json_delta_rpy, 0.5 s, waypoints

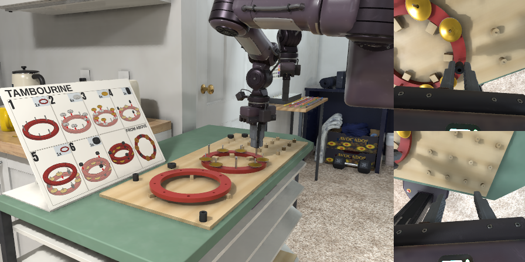R 379 -289 195, 0 0 -100, 32 -95 0, 51. L 406 -100 63, 1 -1 -100, -50 -86 0, 15. Base. Camera 24 887 334, 51 -83 -22, -85 -52 0

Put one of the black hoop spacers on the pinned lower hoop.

{"right": {"position": {"x": 0.1, "y": 0.2, "z": 0.0}}, "left": {"position": {"x": 0.4, "y": 0.4, "z": -25.4}, "rotation": {"roll": 0.1, "pitch": 0.0, "yaw": 0.0}, "grip": 0.08}}
